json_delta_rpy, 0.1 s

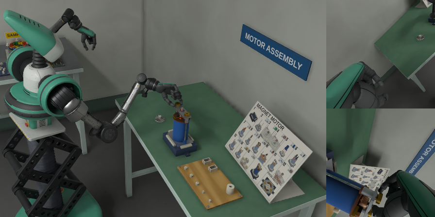R 541 -453 228, -14 -93 -34, 99 -15 -1, 19, tips 15 23 124, 16 70 126, 6 43 74, -10 40 66, -21 39 60. L 410 183 338, -1 0 -100, -91 42 1, 8, tips 15 -31 124, 15 -63 126, 7 -44 74, -10 -40 66, -22 -39 59. Base. Camera -489 -1546 1161, 55 64 -54, 77 -63 3

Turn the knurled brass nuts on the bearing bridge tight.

{"right": {"position": {"x": -0.4, "y": 0.6, "z": 0.8}, "rotation": {"roll": -0.2, "pitch": 0.1, "yaw": 0.5}, "grip": 0.20}}
